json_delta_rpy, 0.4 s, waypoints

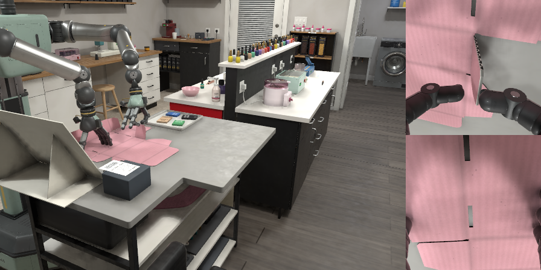R 594 -105 17, 6 2 -100, 1 100 2, 126, tips 0 -76 144, 23 74 146, 0 74 146, -23 74 146. L 674 118 60, 25 -19 -95, 5 98 -18, 13, tips 0 14 121, 23 -96 135, 0 -16 129, -23 -98 133. Base. Camera 1583 -1079 588, -41 84 -36, 90 44 1

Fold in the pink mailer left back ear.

{"right": {"position": {"x": -4.7, "y": -1.8, "z": -19.1}, "rotation": {"roll": -0.9, "pitch": 0.0, "yaw": 1.3}, "grip": 0.93, "thumb": {"thumb_x": 0.0, "thumb_y": 21.0, "thumb_z": 7.0}, "index": {"index_x": 0.0, "index_y": -33.6, "index_z": 6.3}, "middle": {"middle_x": 0.0, "middle_y": 0.2, "middle_z": 0.1}, "ring": {"ring_x": 0.0, "ring_y": -0.3, "ring_z": 0.1}}, "left": {"position": {"x": 0.4, "y": -0.8, "z": -5.9}, "rotation": {"roll": 0.1, "pitch": 0.2, "yaw": 0.0}, "grip": 0.33, "thumb": {"thumb_x": 0.0, "thumb_y": 20.6, "thumb_z": 10.1}, "index": {"index_x": 0.0, "index_y": -7.2, "index_z": -5.5}, "middle": {"middle_x": 0.0, "middle_y": -9.0, "middle_z": 2.0}, "ring": {"ring_x": 0.0, "ring_y": -5.0, "ring_z": -4.0}}, "base": {"forward": -0.1, "left": 0.0, "turn_left": 0.0}}
